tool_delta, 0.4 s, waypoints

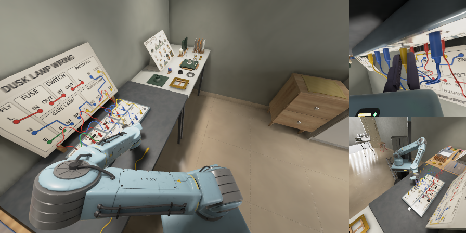R -290 617 423, -46 61 65, -82 -1 -58, 12. Base. Camera 678, 0 76 65, 100 0 0

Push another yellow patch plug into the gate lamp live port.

R516500512500501500488 B500500500
